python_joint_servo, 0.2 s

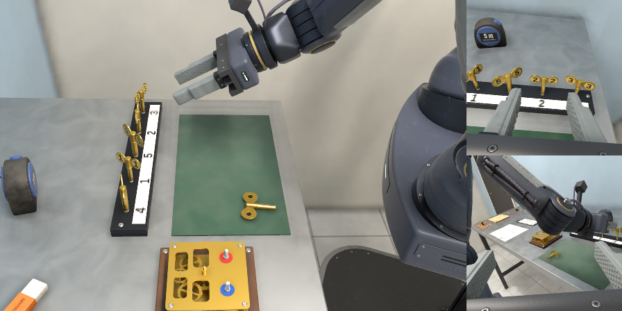R joints 12 -14 -4 145 72 73 55, 272 -75 240, 29 96 -7, 94 -30 -16, 110. L joints -21 28 2 123 -114 55 -49, 530 175 112, 81 33 -49, 38 -92 0, 50. Torso joints 455. Base. Camera 265 748 510, 22 -72 -65, -94 -33 5
right.servo_j([0.213, -0.247, -0.078, 2.529, 1.259, 1.278, 0.966])
right.gripper.move(0.110)
left.servo_j([-0.360, 0.488, 0.029, 2.138, -1.982, 0.965, -0.856])
left.gripper.move(0.050)
torso.move(0.455)
base.move(0.000, 0.000, 0.000)

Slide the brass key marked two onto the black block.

finish()
